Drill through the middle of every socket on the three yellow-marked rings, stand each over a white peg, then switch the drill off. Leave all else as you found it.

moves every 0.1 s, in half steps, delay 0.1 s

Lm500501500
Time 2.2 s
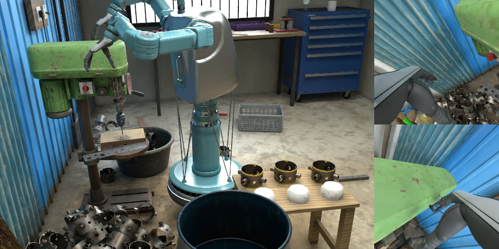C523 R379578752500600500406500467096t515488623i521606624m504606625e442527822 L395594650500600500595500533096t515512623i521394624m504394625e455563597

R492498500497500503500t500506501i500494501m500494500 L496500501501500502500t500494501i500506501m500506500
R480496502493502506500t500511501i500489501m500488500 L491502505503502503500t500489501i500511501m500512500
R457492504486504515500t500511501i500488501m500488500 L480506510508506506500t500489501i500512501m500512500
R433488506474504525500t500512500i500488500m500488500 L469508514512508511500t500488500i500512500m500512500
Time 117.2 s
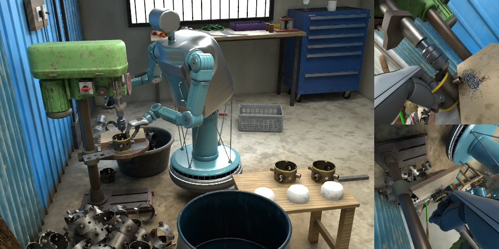C523 R360686772448506415575550457000t512549621i520542622m504552627e433655841 L407713715462589476573545551001t516461624i521447625m505444625e496676688

hold
R485488507502496501500
hold
R486488508503496503500
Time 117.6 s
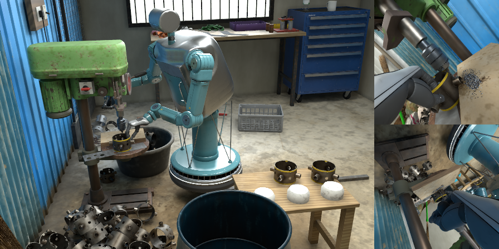C523 R359685772448506415575550457000t512549621i520542622m504552627e433655841 L407713715462589476573545551001t516461624i521447625m505444625e496676688

hold
R485488507
R485488507502496501500
hold
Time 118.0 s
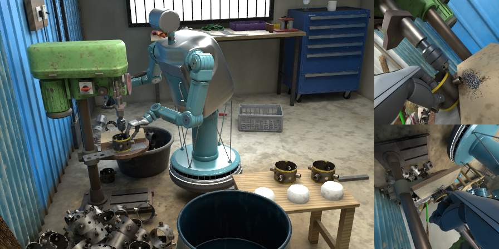C523 R359685772447506415575551457000t512549621i520542622m504552627e433655841 L407713715462589476573545551001t516461624i521447625m505444625e496676688

R485488507503496503500
hold
hold
R486488508
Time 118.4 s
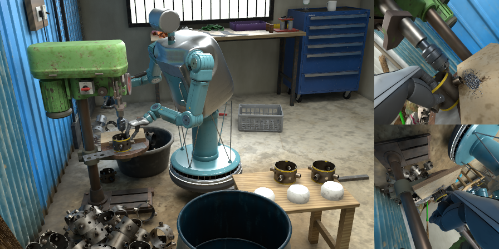C523 R359685772447505415574552457000t512549621i520542622m504552627e433655841 L407713715462589476573545551001t516461624i521447625m505444625e496676688

R486488508502496501500
R485488507503496503500
L500500500
hold
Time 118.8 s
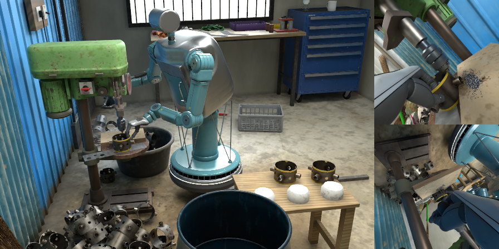C523 R358685772447505415574552457000t512549621i520542622m504552627e433655841 L407713715462589476573545551001t516461624i521447625m505444625e496676688

R486488508
hold
R485488507503496503500
hold
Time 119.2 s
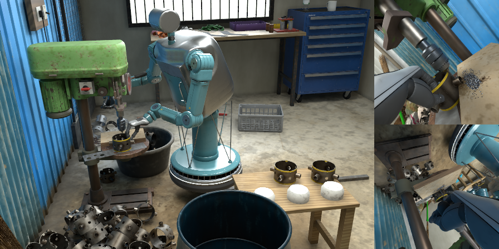C523 R358685772447505415574552457000t512549621i520542622m504552627e433655841 L407713715462589476573545551001t516461624i521447625m505444625e496676688

R498494507
hold
R498494507502498501500
hold
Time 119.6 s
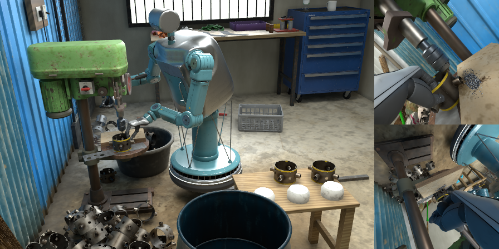C523 R356684772448504415573554458000t512549621i520542622m504552627e431655841 L407713715462589476573545551001t516461624i521447625m505444625e496676688

hold
hold
hold
hold
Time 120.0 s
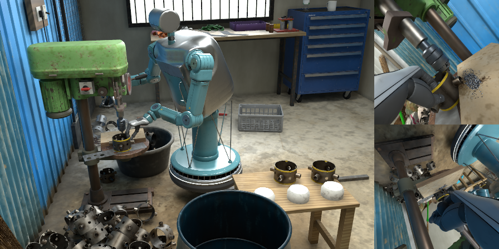C523 R356684772448504415572555458000t512549621i520542622m504552627e431655841 L407713715462589476573545551001t516461624i521447625m505444625e496676688

hold
hold
hold
R504496507501498498500
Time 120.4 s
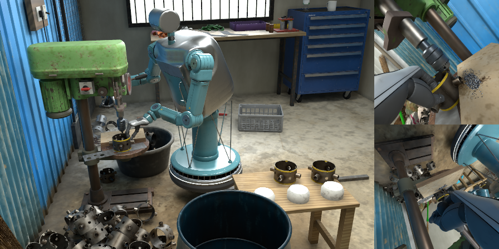C523 R356684772448504415572555458000t512549621i520542622m504552627e431655840 L407713715462589476573545551001t516461624i521447625m505444625e496676688

R523508508501498483500t508524487i498484491m501484491 Lt503486495i499509496m500506497
R550520506501498462500t507519490i498487493m501486492 Lt503485494i499510496
R585526506500498439500t506516492i498489494m501487493e531488520
R615522507500498423500t506514494i498489495m502489494e541482525 L500500500499500502500
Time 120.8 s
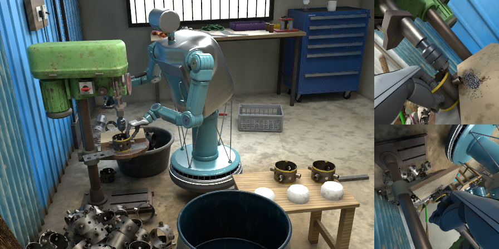C523 R361686771449510415579545458000t511549621i521543623m503551627e433654841 L407713715462589476573545551000t515460624i521447625m505444625e496676688

R633506506500498410500t506511495i498491495m503490495e548472534
R640488506500496404500t505511495i498491495 L500502500500500500500t503489496i500507497m500505498
R640462506500496402500t504509496i497491495m502491495 Lt501496499i500503499m500502499
R631444504501496406500i498492496 Lt500501500i500499500m500499500
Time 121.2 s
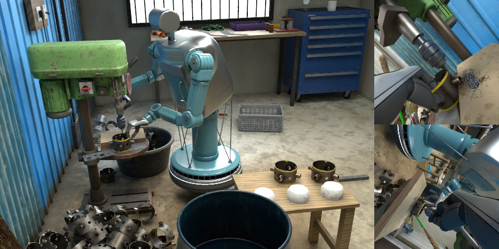C523 R388690771463536414590491457000t513549621i522543623m503551626e443650847 L407713715462589476573545551000t515460624i521447625m504444625e496676688

R606434504500496416500t504508497i498493497 L500500500t500501500m500499500
R579436505498496430500m501491496 L500498500t500502500i500498500m500498500
R552448505497496449500 L498490499502502491500t500502500i500498500m500498500
R531462505498496467500t504508497 L497482497504508484500t500506500i500493500m500494500
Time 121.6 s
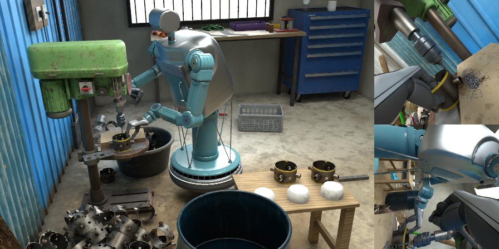C523 R412679771490550414570442458000t513549621i522544623m504551626e452640854 L407713715462589476573545551003t515462624i521445625m504442626e496676688

R514480506499496482500 L500478492503524489500t500506500
L507482483501542496500m500497500e519498417
L510490472500560500500e524488378
L509496466500572500500e519470354
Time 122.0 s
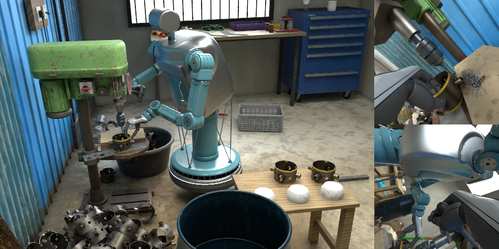C523 R416674771498551414561433458000t513548621i524544623m504551627e453637856 L407710714467593482582538542014t515468624i521439625m504437626e498676679

L503500461500582500500m500501500e506446341
L498500459500588500500e486420341
L494502460502586499500e462402359
L488504462501582498500e439392387
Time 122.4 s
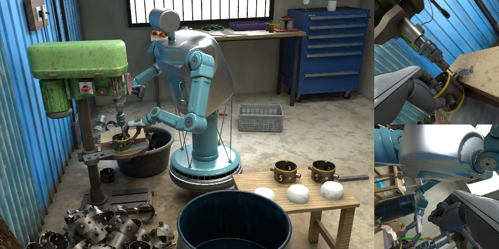C523 R416674771498551414561432458000t513548621i524544623m504551627e453637856 L408709706462592504591538485016t515469624i521438625m504438626e499666648

Rt504508497 L483506465501576498500e410380416
L478508469504572499500
L479508471501556498500
L485504479499528498500
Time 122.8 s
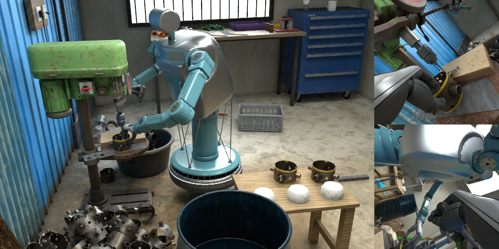C523 R416674771498551414561432458000t514548621i524544623m504550627e453637856 L406711701471592525569538438016t515469624i521438625m504438626e482642630

Ri496491496 L496502493e482484501
L500502500499502498500e500504500
Le504506501
Rt507509497i500491496
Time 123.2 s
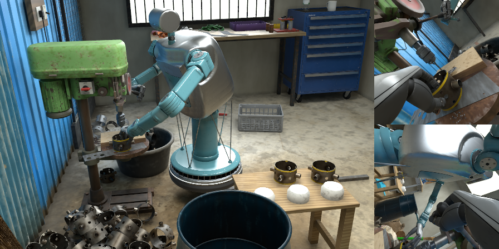C523 R416674771498551414561432458000t511547621i519545624m504551627e453637856 L404711698475593528561538430016t515469624i521438625m504438626e474635629

hold
L498502499500504500500t500498501i500503500m500504500e502508501
L490508495500522500500t500496501i500505500m500506500e489510512
L486512489500534500500t500496500i500505500
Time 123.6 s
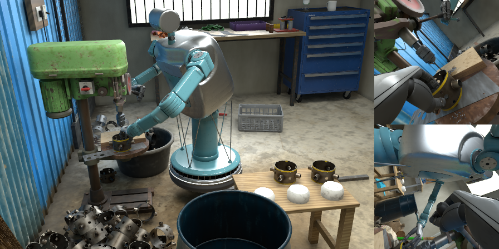C523 R416675771498551414561432458000t511547621i519545624m504551627e453637856 L404711698475593528560538429015t515469624i521439625m504439626e475636630

L489506493500524500500t500494500i500505500m500501500
Lt500494500i500505500m500500499
L499500498500502500500t500495500i500506500
Lt500494500i500501500
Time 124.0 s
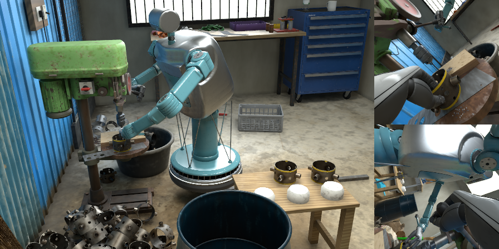C523 R416675771498551414561432458000t511547621i519545624m504551627e453637856 L402713697480593532548538421005t515463625i521444626m504442626e472637632

L500502500t500495498i500504498m500502499
Lt501489496i499509496m500504499
Lt502484493i499513495m500506498
Lt502487494i499510496m500505498
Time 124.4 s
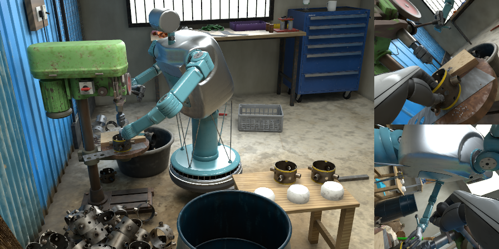C523 R416675771498551414561432459000t511547621i519545624m504551627e453637856 L402713697480593532547538420001t515460625i521445626m504443625e472637632

L500496500505500503500t501490496i499508497m500503499
L501494498510500505500
L500492494511500507500
L502492493510496505500
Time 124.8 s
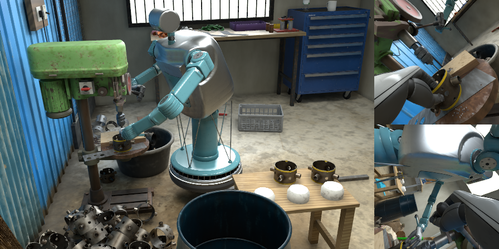C523 R416675771498551414561432458000t511547621i519545624m504551627e453637856 L402713697479592534547540421000t515460624i521447625m504444625e473639632

L509492489506482505500t502487495i500508497m500504498
L517492488503466503500t503485494i500509496
L522488496503452503500t503483494i500510496m500506497
L525490507503442503500
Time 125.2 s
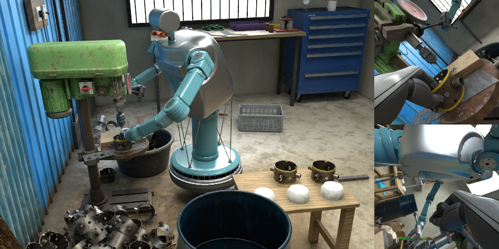C523 R416675771498551414561432458000t511547621i519545624m504551627e453637856 L404712694471589535555546430001t514461624i521447625m504443625e481642629

L523492520501434504500i499509497
L519496530501428502500t504483494
L515498535501424502500e567594582
L510498539501422502500e547594607
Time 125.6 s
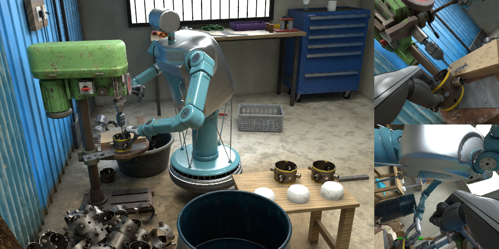C523 R416674771498551414561432459000t511547621i519545624m504551627e453637856 L408711697457589519580546463000t514460624i521447625m504443625e498654633

L504496541501422504500e526588628
L499496540499424504500e509574639
L495496537499428504500e493554642
L491496534499436502500e480536634
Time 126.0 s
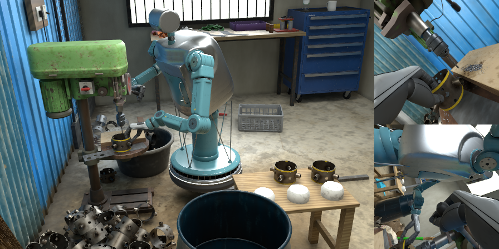C523 R416675771498551414561432458000t511547621i519545624m504551627e453637856 L409711704454588493588547512000t514460624i521447625m504443625e505672658

L490498530499448502500e473520612
L490498524499460502500
L494498514499478502500
hold
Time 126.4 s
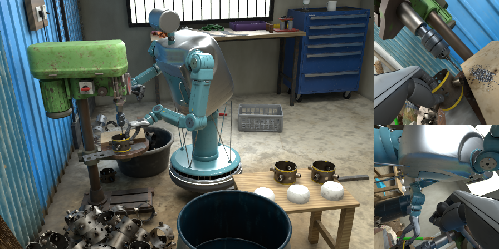C523 R416675771498551414561432458000t511547621i519545624m504551627e453637856 L408711708460588476576547545000t514460624i521447625m504443625e500677681

L499498502
hold
hold
L499498502499500502500m500507496
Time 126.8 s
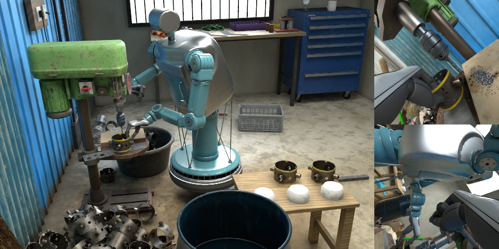C523 R416675771498551414561432459000t511547621i519545624m504551627e453637856 L407711709460588474575547547000t514460624i521447625m504443625e500677683

hold
L500496500
hold
hold
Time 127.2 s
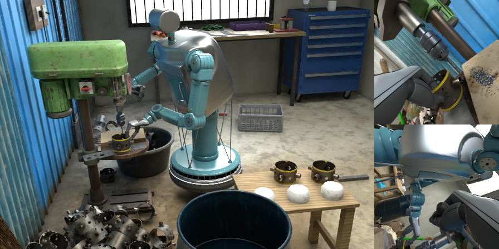C523 R416675771498551414561432459000t511547621i519545624m504551627e453637856 L407711709460588474574548547000t514460624i521447625m504444625e499677683

hold
hold
hold
hold
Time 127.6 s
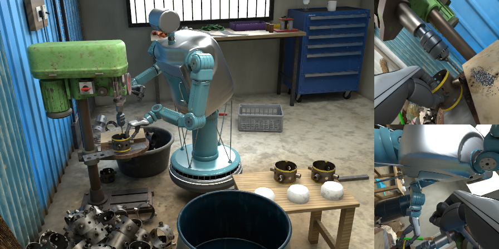C523 R416675771498551414561432459000t511547621i519545624m504551627e453637856 L407711709460588474574548547000t514460624i521447625m504444625e500677683

hold
hold
hold
hold
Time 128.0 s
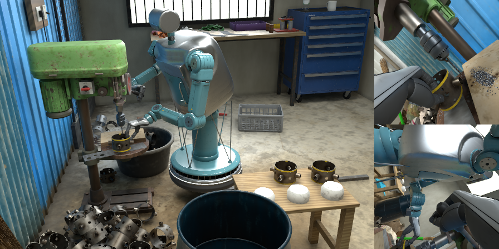C523 R416675771498551414561432459000t511547621i519545624m504551627e453637856 L407711709460588474574548547000t514460624i521447625m504444625e500677683

L498502515506492498500
L498506528511486495500t505485495i499508497m501505498
L497506532510490497500t504486495i499507497e483496532
L497504526t504487495e481496512
